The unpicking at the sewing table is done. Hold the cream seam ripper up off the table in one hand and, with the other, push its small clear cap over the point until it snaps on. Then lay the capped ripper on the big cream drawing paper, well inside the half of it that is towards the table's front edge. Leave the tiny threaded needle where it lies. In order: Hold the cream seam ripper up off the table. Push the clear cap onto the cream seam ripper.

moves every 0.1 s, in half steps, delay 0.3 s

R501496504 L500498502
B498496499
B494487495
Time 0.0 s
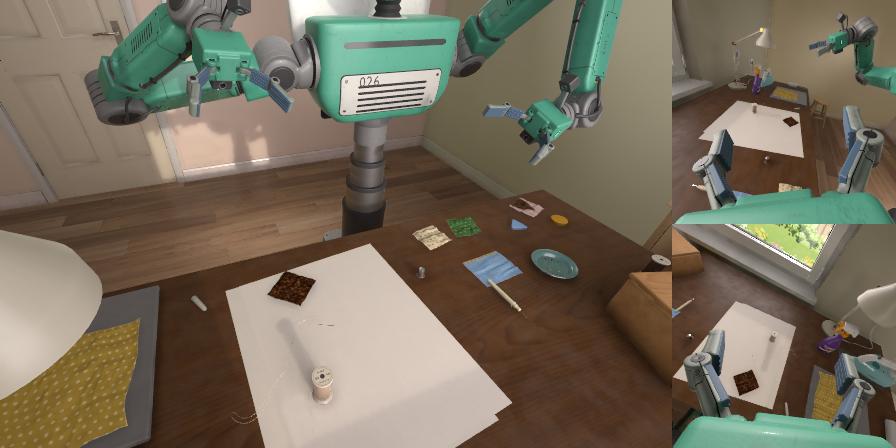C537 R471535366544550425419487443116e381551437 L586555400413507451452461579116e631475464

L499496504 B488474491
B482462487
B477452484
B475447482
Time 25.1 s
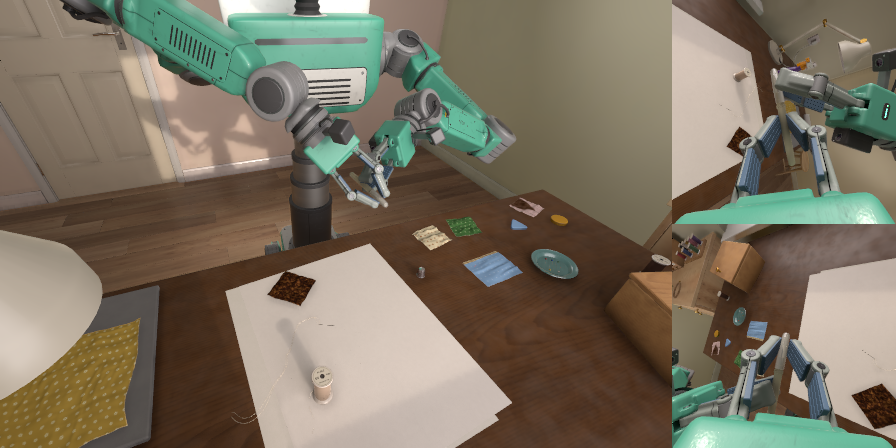C537 R519567361570568477430561465010e408497402 L517567373448532421466407485009e609582462

hold
hold
R495496514
R492496518
R491494523
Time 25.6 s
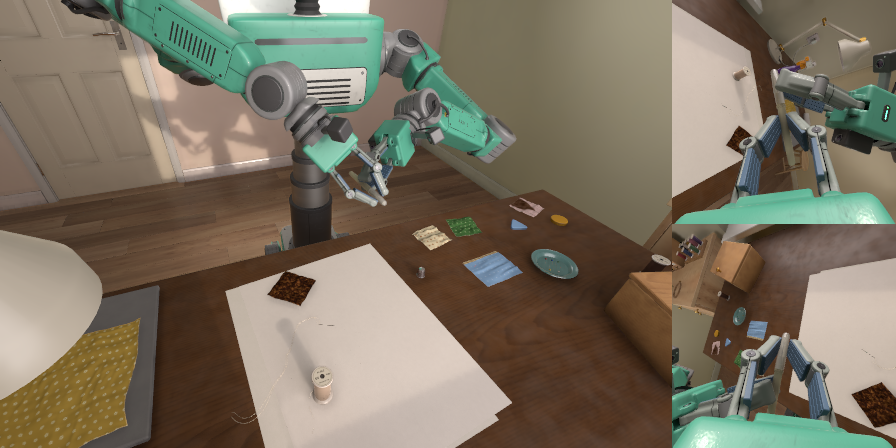C537 R519566361570567477430561464010e408495403 L516567374448532421466407485009e609582462

R494494524
R495496522
hold
hold
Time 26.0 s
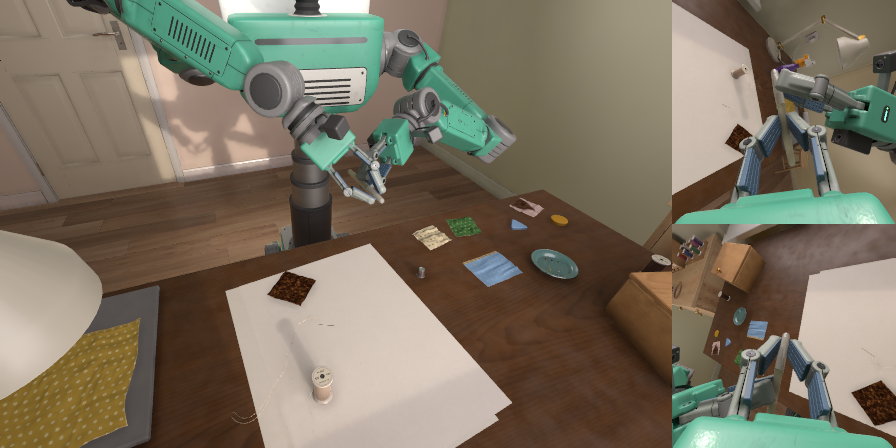C537 R518566362570567476430561464010e408493404 L516567375447532421466407485009e609582462

R493496522
R492496525
R492496527
R492496527
hold
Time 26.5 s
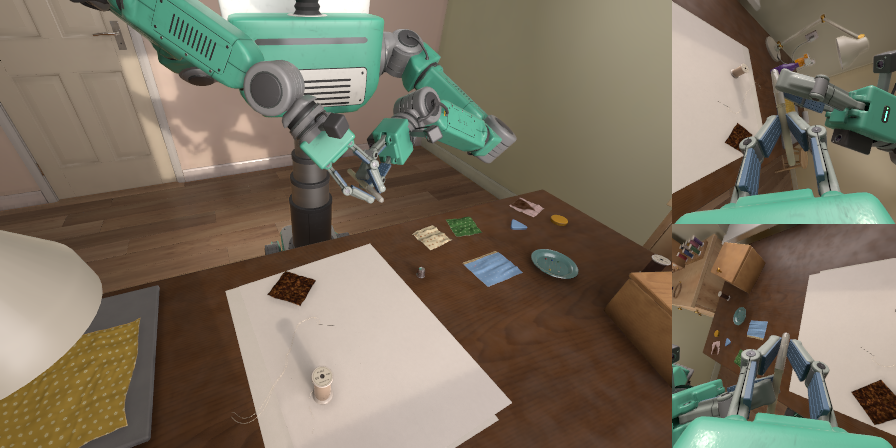C537 R518566363570567476429561464010e408492405 L515567375446532422466407485009e609582462

hold
R496498524
hold
hold
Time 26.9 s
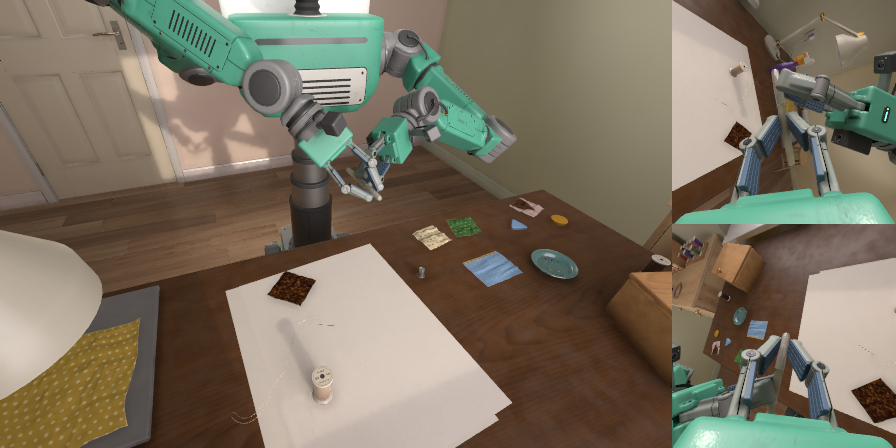C537 R517566363570567475429561464010e409491406 L515567376446532422466407485009e609582462

R499500513
R505500503
R507502494
R506502492
R504500493
R502498493
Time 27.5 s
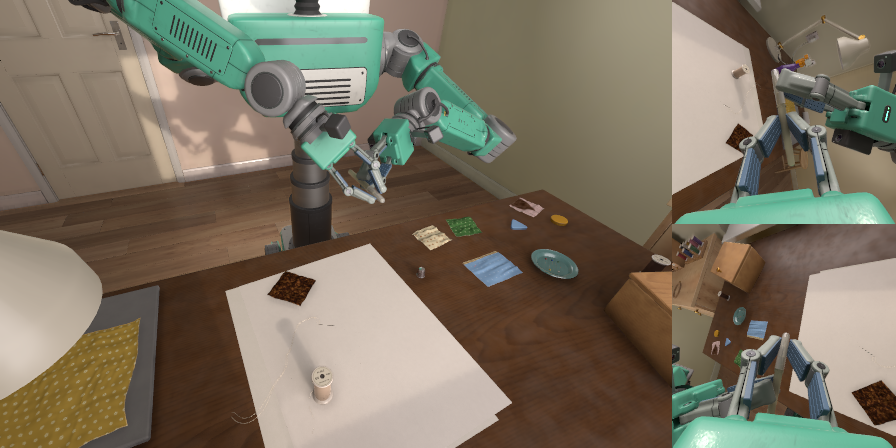C537 R518566362570567476429561464010e408493404 L516567375447532421466407485009e609582462

R503498495
R501496498
R500496500
hold
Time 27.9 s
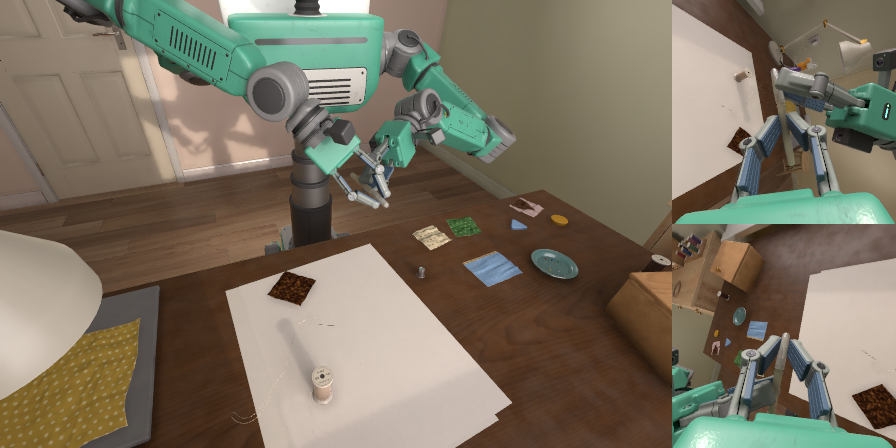C537 R520567360570568478430561465010e408498401 L517568373449532420466407484009e609582462

hold
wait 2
R498498507
R495498512
R494496516
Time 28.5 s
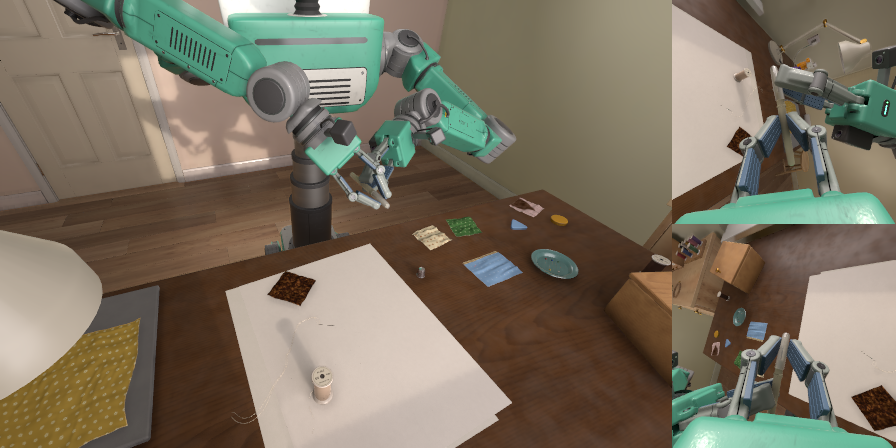C537 R520567359570568478430561464010e408498401 L517568373449532420466407484009e609582462

R492496518
R492496516
R492496518
R493494520
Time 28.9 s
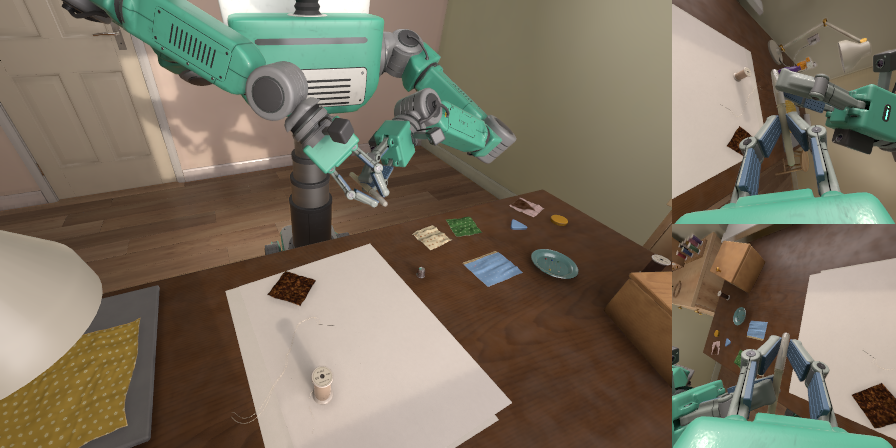C537 R519566361570567477430561464010e408497402 L517567374448532421466407485009e609582462

R493496522
R495496522
hold
hold
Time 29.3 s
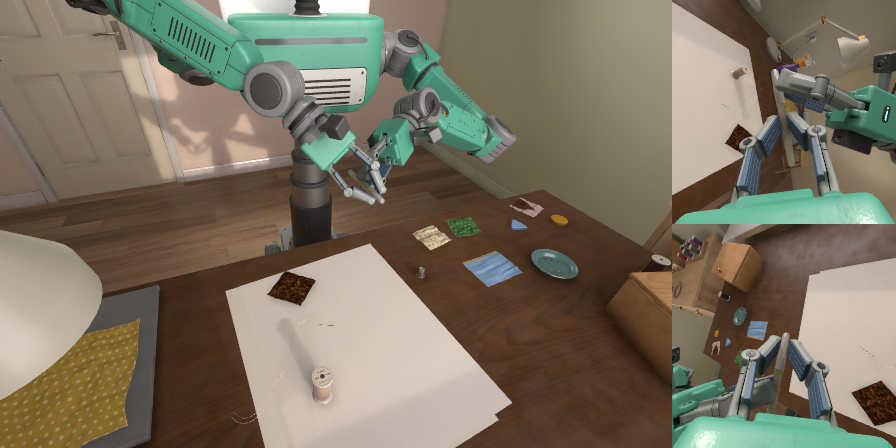C537 R518566362570567476430561464010e408494404 L516567375447532421466407485009e609582462

hold
R499500511
R502500501
R505502495
R506500490
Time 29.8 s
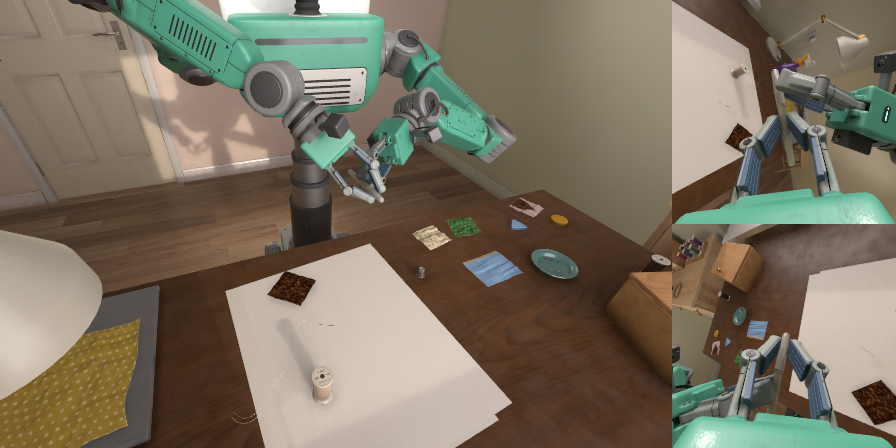C537 R518566363570567476429561464010e408493404 L516567375447532422466407485009e609582462

R507498486
R506498484
R506498482
R507498486
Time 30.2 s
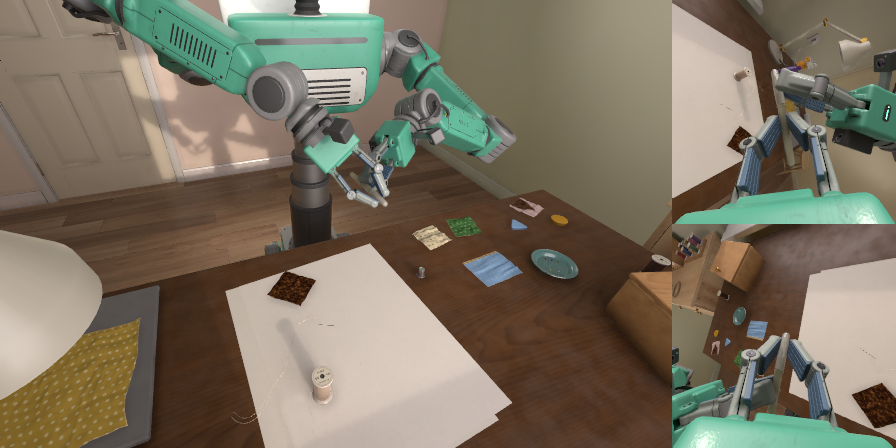C537 R519567361570568478429561464010e408497402 L517568373449532421466407484009e609582462

R504496493
R503496497
hold
hold
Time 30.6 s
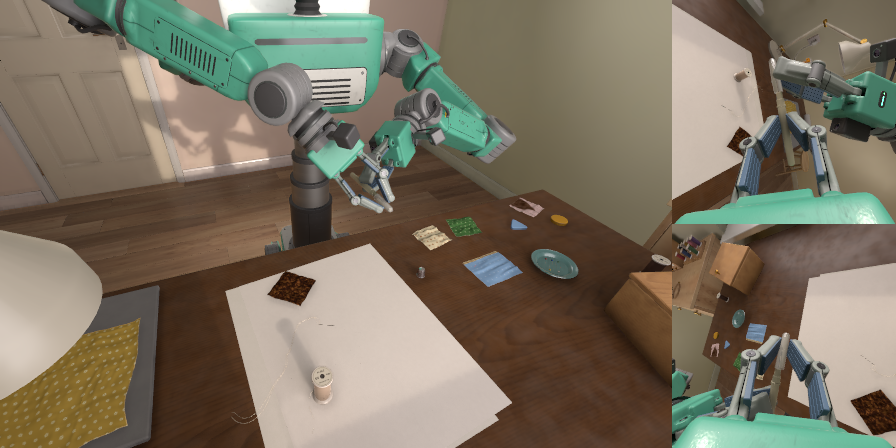C537 R521567357570568478430561464010e409501400 L517568373449532421466407484009e609582462

hold
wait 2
R498496507495500497500
R495494512491500496500
R495494514
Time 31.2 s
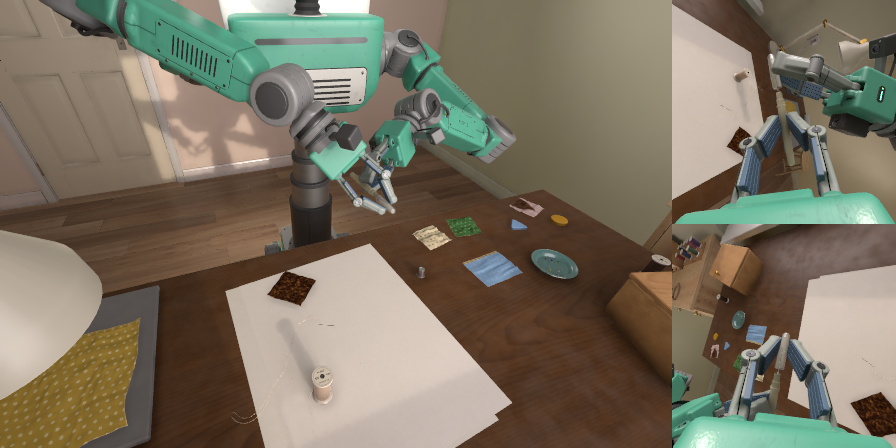C537 R522567356570568478430561464010e409502399 L517568373449532420466407484009e609582462

R497496511
R496500507
R496498507
R496496507
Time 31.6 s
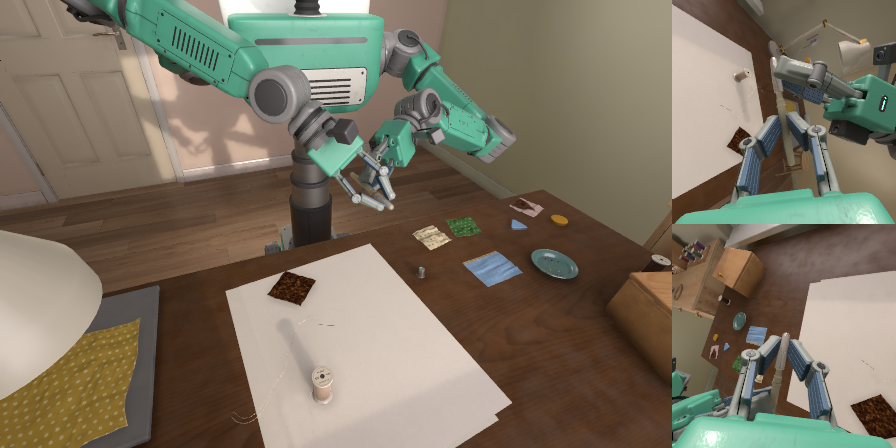C537 R521566358571565475431561462010e410498401 L517567373449532420466407484009e609582462

hold
hold
hold
hold
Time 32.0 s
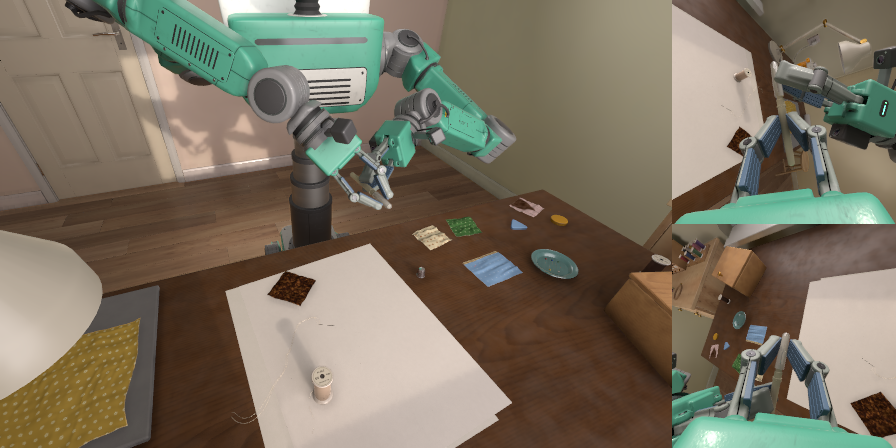C537 R520566359571565475431561462010e409497402 L517568373449532420466407484009e609582462

R499498502507498486500 L499498502496500507500
R499500502514498472500 L499498502492500516500
R496502501516498465500 L498500500490502519500
R496500501516498465500 L498498500488502519500
R497500503516500465500 L499498502489500521500
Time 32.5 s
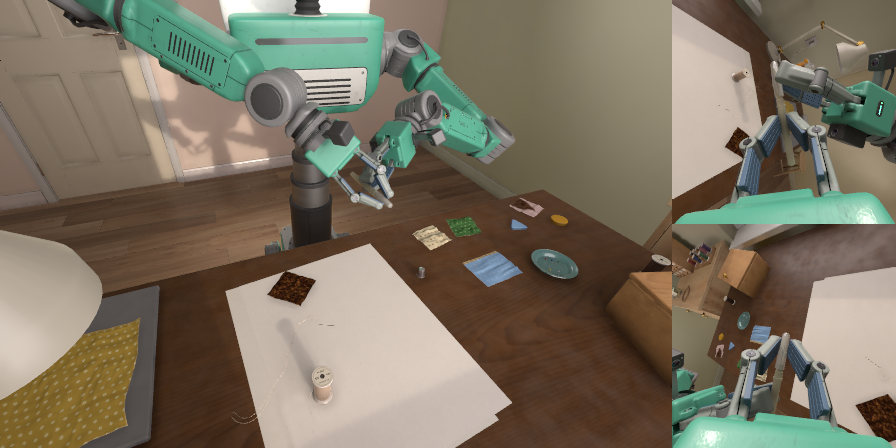C537 R521566359576562478435567464010e407499401 L517568374448529420470406486009e609583462

R499502502516500465500 L499498502491500521500
R499502504516498465500 L499498502490500519500
R499502502516498467500 L499498502488500519500
R499502502516500465500 L499496502488500519500e475542525
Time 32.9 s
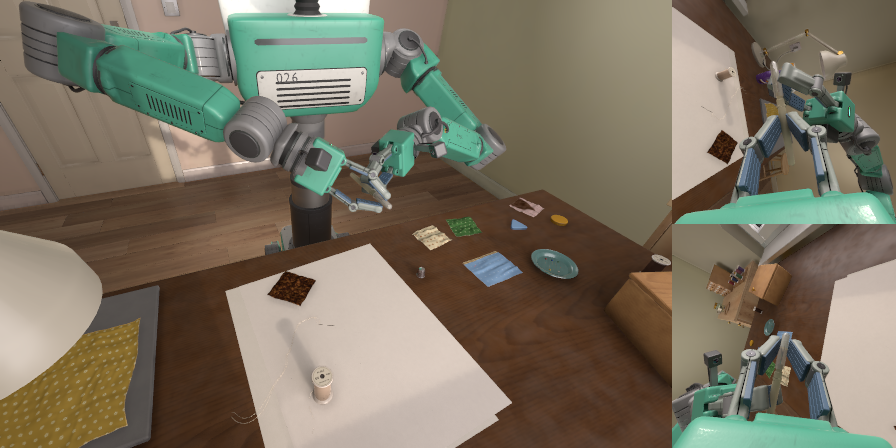C537 R520567358589543485455585473010e395520395 L517568373444514419484401493009e608590468

R501502504516500465500 L499498502488502519500
R501502504516498465500 L499498502489502521500
R501502504516498465500 L499498502489500521500
R501504506516500465500 L499498502488500519500e464540519
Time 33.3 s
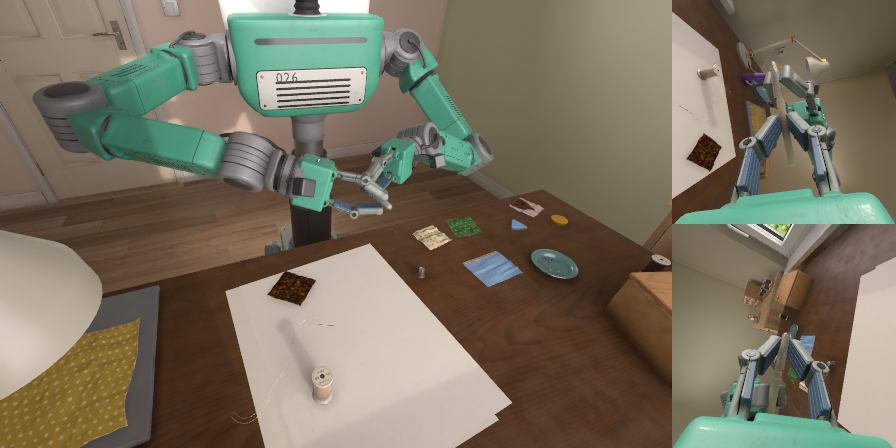C537 R520568358597521489478596484010e388548395 L517568373442501418499400500009e604599473

R502502508516500465500 L500498502488500519500
R503502503515498467500 L500498502488500519500
R504500501513498470500 L500496502490500517500
R503498503502500493500 L499496502499500502500
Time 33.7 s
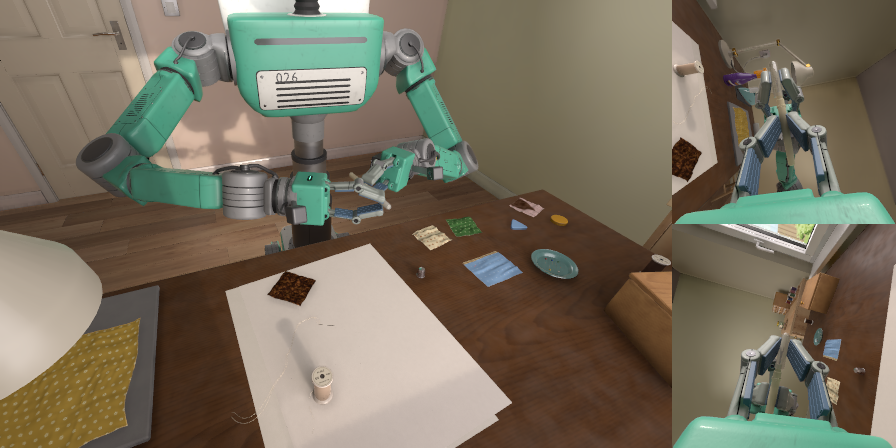C537 R519569358600497491502600496010e390575401 L517569373443486419514401508009e598607478

R502496508490502519500 L500494502505500488500
R502494510484500533500 L500492502508500482500
R502496508484500535500 L500496502509500479500
R501496506484500535500 L499494502509500479500
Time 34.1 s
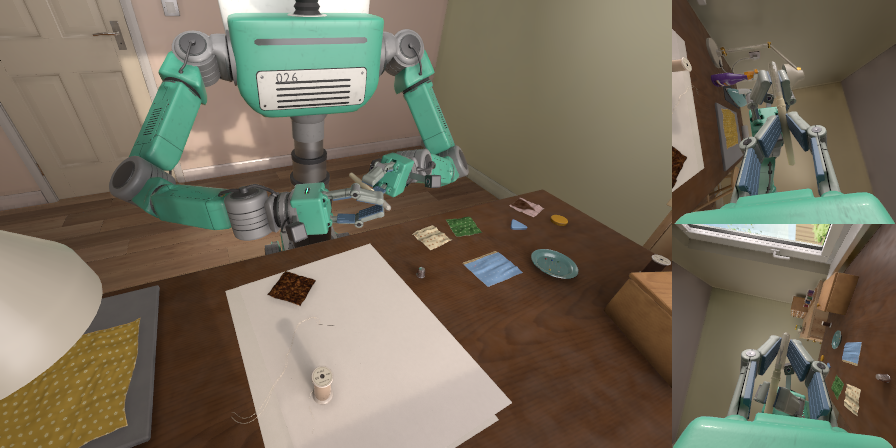C537 R519569358599486490514599501010e395590408 L517569373444479420520403511009e593612481

R501496504484500535500 L499494502510500481500
R501496504484500535500 L499494502510500481500
R501496504484500535500 L500494500509500479500
R503496503484500535500 L500494500509500479500
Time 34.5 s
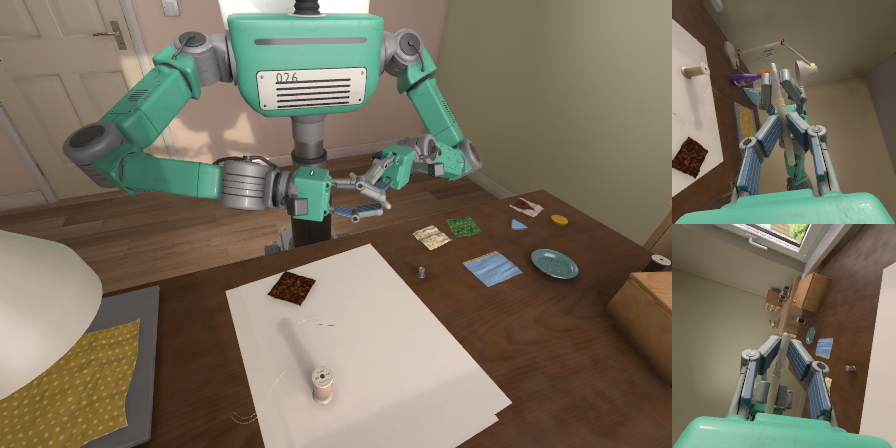C537 R519569359599510490489599489010e388568399 L517569373443493418506400504009e599605477

R503496505482500535500e531368492 L500494502509500479500
R501496506482502535500 L499494504509500479500
R501496506484502535500 L499492502510500481500e510464473
R503498503484502535500 L499494502510500481500e508466473
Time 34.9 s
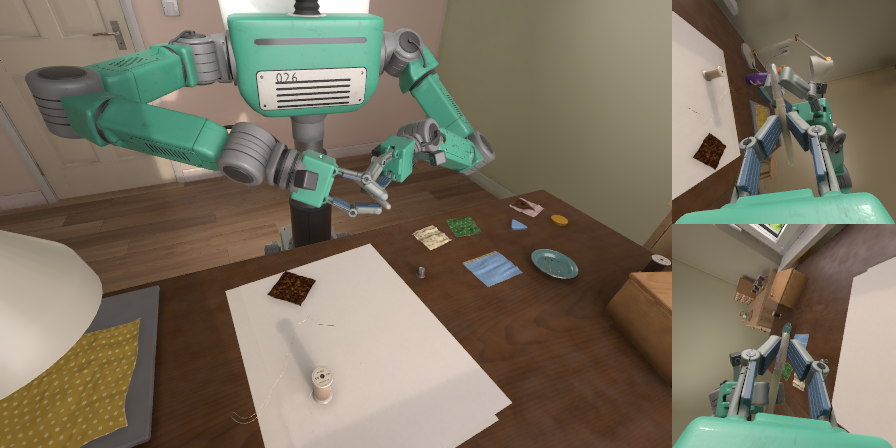C537 R520568359594533487465591478010e389541394 L517568373443508418491400497009e604597472

R503498503484500535500 L500494500509500479500
R503496503484500535500 L500494502507500480500
R501498504484502533500e565420529 L500494502508500482500
R498498507489502521500
